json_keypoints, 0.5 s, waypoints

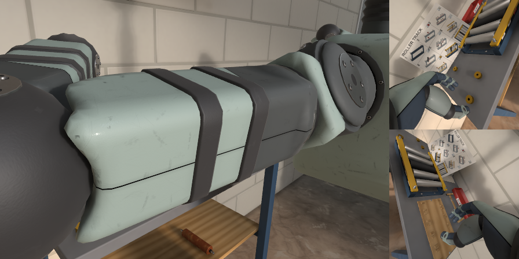R 401 -335 191, 0 1 -100, 91 42 0, 31, tips 13 18 104, 20 61 105, 6 61 105, -8 34 55. L 405 331 118, -1 0 -100, -95 31 1, 46, tips 12 -10 105, 20 -68 105, 5 -69 105, -8 -34 55. Base. Camera -49 521 375, 67 -69 -29, -71 -70 2
{"right": {"points": [401.2, -336.1, 311.2, 377.7, -346.0, 191.3, 423.8, -324.6, 191.2], "thumb": [12.7, 17.5, 104.1], "index": [20.0, 60.9, 105.4], "middle": [5.6, 61.1, 105.3], "ring": [-8.1, 33.5, 55.1]}, "left": {"points": [405.6, 330.9, 237.5, 373.7, 341.5, 117.7, 436.3, 320.8, 117.3], "thumb": [12.0, -10.0, 104.9], "index": [19.9, -68.3, 105.4], "middle": [5.3, -68.8, 105.2], "ring": [-8.3, -33.8, 55.2]}, "base": [0.0, 0.0, 0.000]}

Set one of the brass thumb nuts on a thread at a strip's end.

{"right": {"points": [401.7, -336.5, 310.9, 378.0, -346.4, 190.9, 424.5, -324.9, 190.9], "thumb": [12.9, 17.5, 104.1], "index": [20.0, 60.8, 105.4], "middle": [5.7, 61.0, 105.3], "ring": [-8.1, 33.5, 55.2]}, "left": {"points": [440.7, 269.2, 209.4, 426.0, 298.8, 89.4, 454.8, 238.8, 89.5], "thumb": [13.1, -9.4, 104.3], "index": [19.9, -68.4, 105.4], "middle": [5.2, -68.8, 105.1], "ring": [-8.3, -33.4, 55.4]}, "base": [0.0, -0.1, 0.000]}
